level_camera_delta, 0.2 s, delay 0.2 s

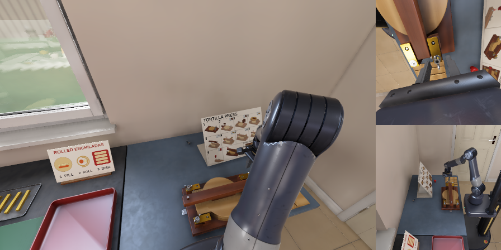R 303 607 429, 0 100 0, -33 0 94, 40. Base. Camera 1566, 0 61 79, 100 0 0

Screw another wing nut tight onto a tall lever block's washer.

R472500515500500500500 B500500500
